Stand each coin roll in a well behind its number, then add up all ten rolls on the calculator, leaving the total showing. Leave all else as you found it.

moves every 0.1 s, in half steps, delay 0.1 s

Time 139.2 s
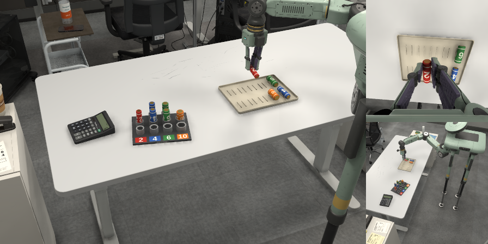C537 R564704617496600499591504542019e650641585

R421482423528492521500
R421486423528492521500e483504504
R418488423525492520500
R417490424527492519500
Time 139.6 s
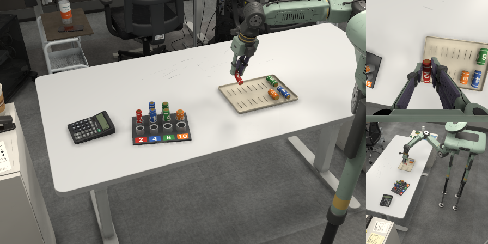C537 R547700600481596520587507548019e648638584

R415492425530492519500
R415494425528492521500e433514508
R415498425528492521500e419522506
R414500427528492521500e408508497
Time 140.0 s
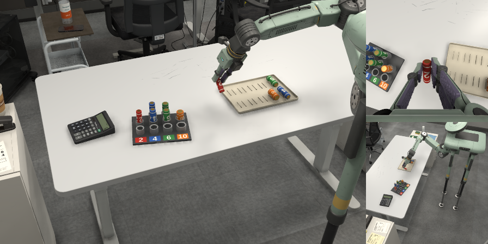C537 R528699584466586538583509555019e636638585

R413500429530492519500
R412502428530492519500
R410506432530492519500
R409508433530492519500
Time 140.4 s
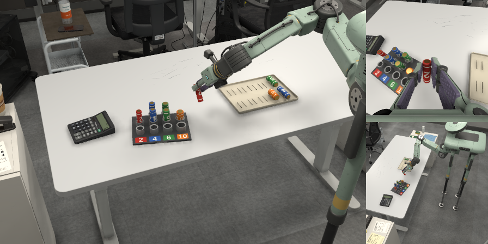C537 R507699566450568554578507562019e608640582

R407510437530492519500
R407514440530492519500e389522450
R406518446528492521500e398526445
R406520454527492519500e405536442
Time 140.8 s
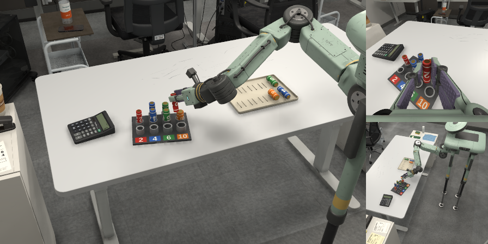C537 R487702553439547563573504568019e584645571

R410526466527494516500e417542442
R420528477523494515500e430542446
R434526488515496508500
R448522497
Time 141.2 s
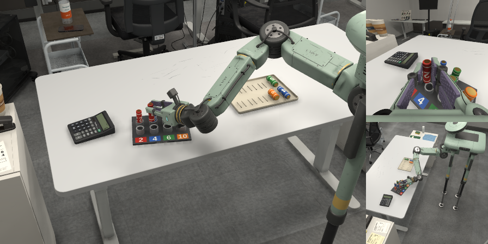C537 R470707546432529567570501571019e571652562

R467518505503500500500
R480510507
R491504508500500500500
R498502504
